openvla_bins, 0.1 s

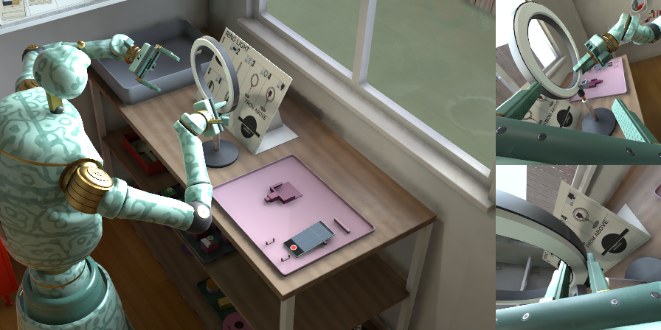R -77 -180 2233, 49 -33 81, 32 93 19, 25. L -273 -306 2304, 80 47 -36, -52 85 -4, 110. Base. Camera 2328, 0 -77 -64

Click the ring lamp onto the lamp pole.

128 129 129 128 128 128 0 128 128 128 128 128 128 255 128 128 128
